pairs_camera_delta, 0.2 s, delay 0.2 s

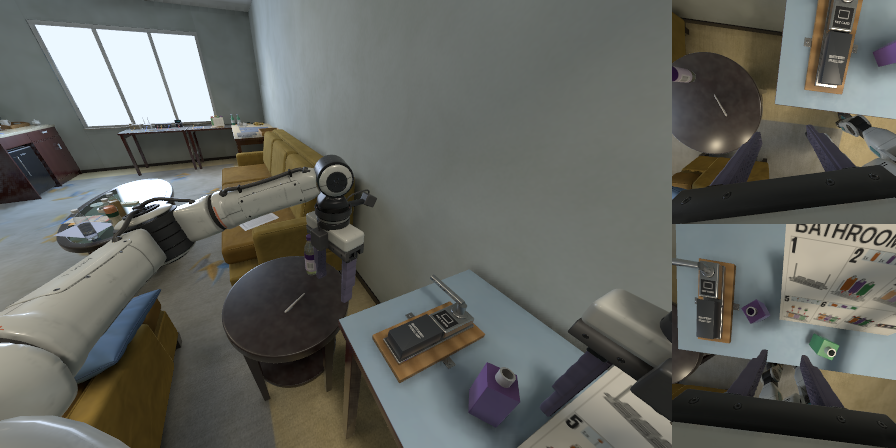R 280 237 246, 0 86 52, 40 47 -78, 60. L -6 138 521, -1 86 51, 63 40 -67, 82. Base. Camera 578, 0 -86 -52

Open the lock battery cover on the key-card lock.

R: position x=+0 y=+0 z=+0 rotation rx=-0.1 ry=-0.1 rz=-0.1 | L: position x=+106 y=+19 z=-13 rotation rx=+0.4 ry=+7.2 rz=+3.6 | base forward=+0 left=+0 turn_left=+0.0
